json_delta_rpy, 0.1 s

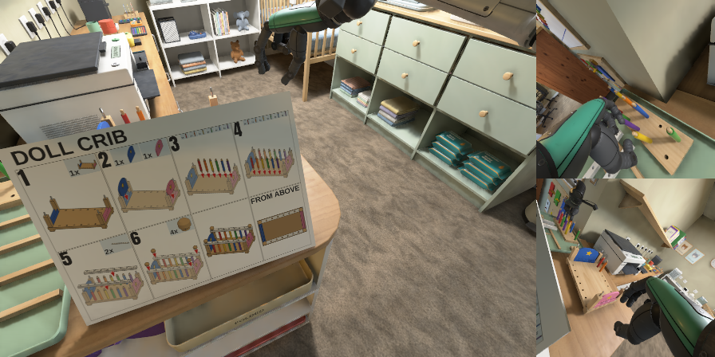R 653 107 259, 10 28 -96, 34 89 29, 34, tips 15 22 124, 24 71 125, 6 71 125, -10 40 66, -21 39 60. L 402 760 140, 2 1 -100, 23 -97 0, 16, tips 17 -25 106, 17 -70 108, 6 -43 74, -10 -40 66, -22 -39 60. Base. Head 11 34. Camera 170 18 457, 69 16 -71, 19 -98 -4

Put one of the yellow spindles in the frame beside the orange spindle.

{"left": {"position": {"x": -0.1, "y": 0.1, "z": -2.6}}}
